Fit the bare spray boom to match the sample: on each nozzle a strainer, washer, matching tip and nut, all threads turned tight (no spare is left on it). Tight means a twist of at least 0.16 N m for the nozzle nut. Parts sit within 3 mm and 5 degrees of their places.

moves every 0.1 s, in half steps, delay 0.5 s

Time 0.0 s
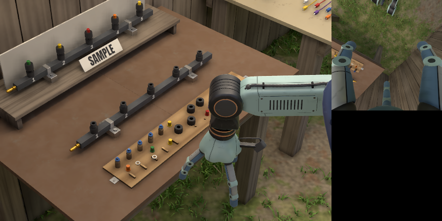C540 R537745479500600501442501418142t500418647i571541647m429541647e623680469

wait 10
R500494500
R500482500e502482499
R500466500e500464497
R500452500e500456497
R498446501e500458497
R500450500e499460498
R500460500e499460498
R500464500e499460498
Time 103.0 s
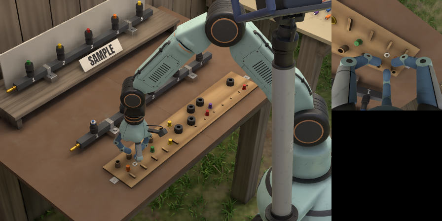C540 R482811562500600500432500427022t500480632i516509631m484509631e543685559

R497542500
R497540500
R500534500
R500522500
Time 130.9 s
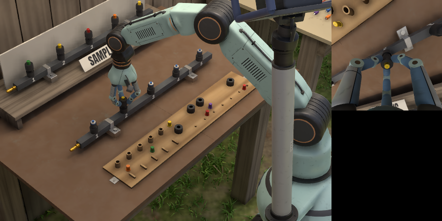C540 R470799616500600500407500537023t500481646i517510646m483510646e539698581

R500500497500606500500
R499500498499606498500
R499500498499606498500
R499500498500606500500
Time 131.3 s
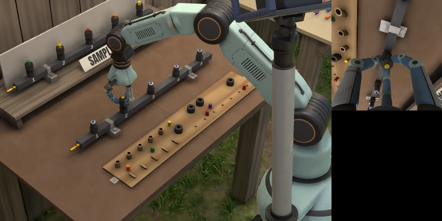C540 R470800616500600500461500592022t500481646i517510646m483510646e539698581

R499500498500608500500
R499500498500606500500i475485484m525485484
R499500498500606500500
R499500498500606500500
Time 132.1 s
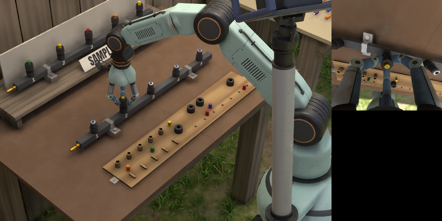C540 R470800616500600500592500538023t500481646i518510646m484510646e539698581

R500500500500504500500
hold
hold
R500500500500496500500t500515493i480490489m518487489
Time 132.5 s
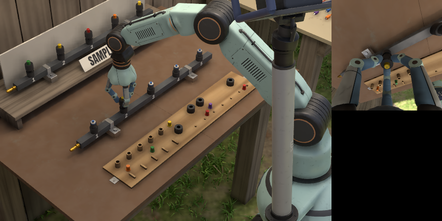C540 R470800616500600500596500473023t500481646i518509646m484510646e539698581

R500500500500494500500t500505498i493496497m507495497
R500500500500492500500t500499500i501500500m499501500
R499500498500484500500t500497500i503501500m498502500
R500502500500452500500t500496500i504502500m497503500
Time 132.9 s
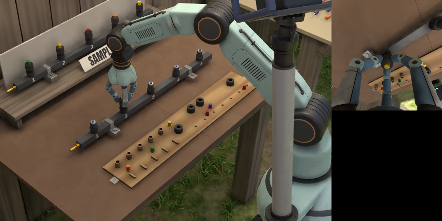C540 R470800616500600500596500471023t500481646i518509646m484510646e539698581

R500502500500416500500
R500500500500398500500m498501500
R500500500500396500500t500499500m498501500
R500500500500394500500t500499500
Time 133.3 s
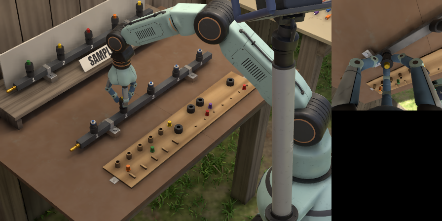C540 R470800616500600500597500477026t500479646i519511646m482510647e539698581

R501500502500396500500t500499500m498500500
R500500500501394502500t500499500i500501500
R500500500501396502500t500499500m499500500
R502500499500394500500
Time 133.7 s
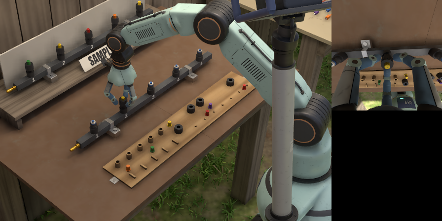C540 R470800616500600500589500546033t500476646i522512646m479513647e539699581

R500500500500394500500
R500500500500394500500
R500500500500396500500
R500500500500396500500
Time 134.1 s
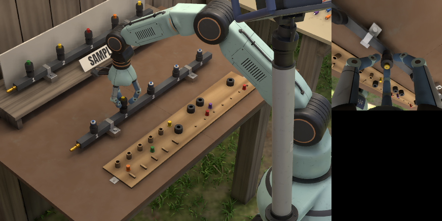C540 R470800616500600500531500595035t500475646i522513646m478513647e539698581

R500500500500396500500
R500500500500396500500
R500500500500396500500
R500500500500394500500
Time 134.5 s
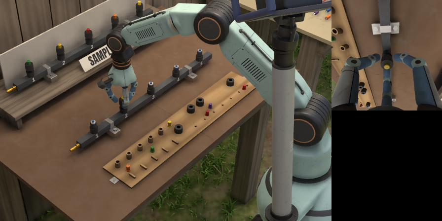C540 R470800616500600500454500589035t500474646i522513646m478513647e539698581

R500500500500394500500
R500500500501396502500
R500500500501398502500
R500500500500396500500
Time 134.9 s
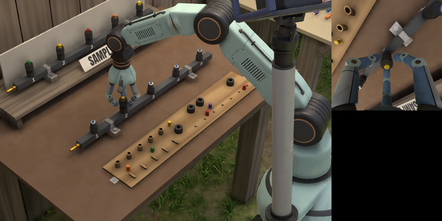C540 R470800616500600500405500531035t500474646i522513646m478513647e539698581

R500500500500394500500
R500500500500396500500
R500500500500396500500
R500500500501394502500
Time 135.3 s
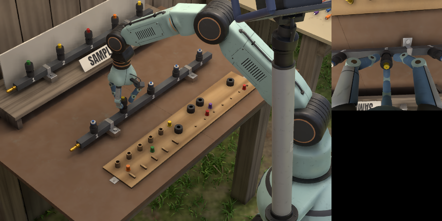C540 R470800616500600500411500455035t500474646i522513646m478513647e539698581

R500500500501394502500
R500500500500396500500
R500500500500398500500
R500500500501394502500
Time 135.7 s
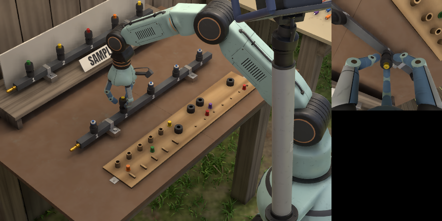C540 R470800616500600500469500405035t500474646i522513646m478513647e539699581

R500500500501402502500
R500500500500438500500
R500500500500478500500
R500500500500496500500
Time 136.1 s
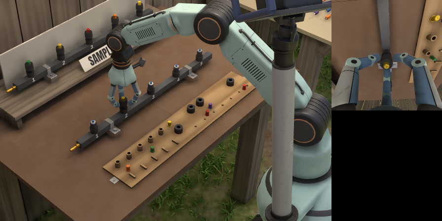C540 R470800616500600500545500411035t500474646i522513646m478513647e539699581

hold
hold
R500500500500504500500t500505500i496498500m504497500
R500500500500506500500
